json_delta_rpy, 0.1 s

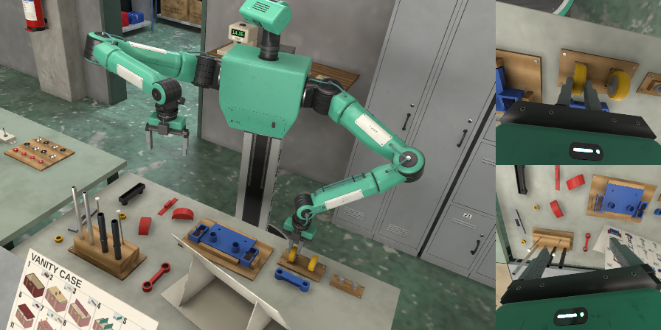R 485 -221 422, 0 0 -100, -10 99 0, 110. L 421 265 67, 1 0 -100, 21 98 0, 21. Base. Camera 1537 269 1141, -82 -16 -55, -26 96 10

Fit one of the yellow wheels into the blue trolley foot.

{"right": {"position": {"x": -0.1, "y": 0.4, "z": 0.1}}, "left": {"position": {"x": 0.5, "y": -8.2, "z": 14.9}, "grip": 0.00}}
